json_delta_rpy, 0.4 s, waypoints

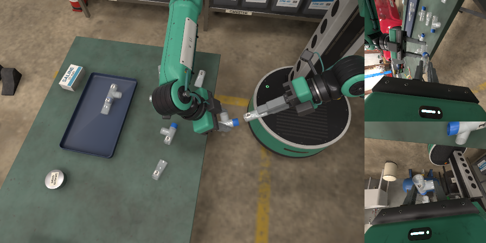R 528 -489 107, -20 64 -74, -95 -31 0, 44. L 506 -394 155, 26 -78 -57, -18 54 -82, 12. Camera 831 -527 732, -40 -12 -91, -19 98 -4

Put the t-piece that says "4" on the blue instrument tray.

{"right": {"position": {"x": 0.1, "y": 0.1, "z": 0.1}, "grip": 0.31}, "left": {"position": {"x": 0.7, "y": -2.5, "z": -9.0}, "rotation": {"roll": -3.9, "pitch": -1.6, "yaw": 0.1}, "grip": 0.01}}
